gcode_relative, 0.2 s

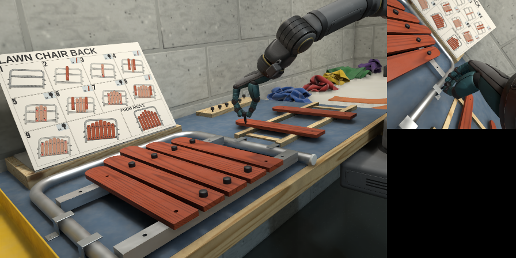R 319 404 103, 11 1 -99, 98 15 11, 8, tips 13 29 104, 20 50 105, 5 50 105. Base. Camera -167 1004 289, 73 -63 -27, -67 -73 -10

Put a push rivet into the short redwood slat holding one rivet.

G91 G1 X-35.6 Y30.8 Z-0.1 A0.3 B0.1 C2.2 S0.0
